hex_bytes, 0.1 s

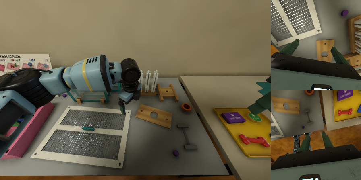R 329 194 127, 0 100 1, 100 0 0, 40. L -23 393 285, -1 100 0, 60 1 80, 110. Base. Head 0 45. Camera 1277, 0 71 71, 100 0 0

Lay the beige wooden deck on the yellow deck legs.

800800800800800800A337098AE8257FD808766000800800800800800
